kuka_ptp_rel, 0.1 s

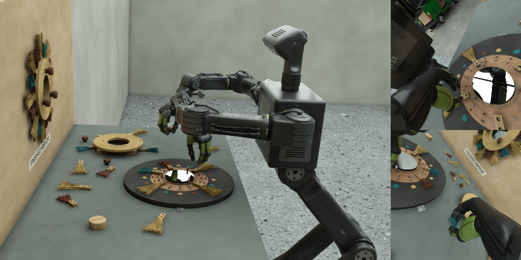R joints 60 82 -56 120 86 -59 4, 425 -305 937, 0 0 -100, 84 54 0, 20, tips 15 29 124, 24 64 125, 6 64 125, -10 40 66, -22 39 59. L joints 90 -8 -94 78 118 -112 -131, 325 -58 914, 0 0 -100, 75 -67 0, 20, tips 15 -30 124, 24 -65 125, 7 -65 125, -10 -40 65, -22 -40 57. Torso joints 369. Base. Camera 463 1633 1580, -7 -95 -31, -100 5 6

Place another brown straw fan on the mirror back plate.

R: PTP_REL {A1 -1.18, A2 2.66, A3 -0.65, A4 1.99, A5 -5.01, A6 1.21, A7 8.58}
L: PTP_REL {A1 0.08, A2 2.90, A3 -0.07, A4 1.50, A5 1.38, A6 1.93, A7 3.53}
L: SET_little({little_x -0.3, little_y 0.1, little_z 1.5})
SET_torso({t1 2.2})
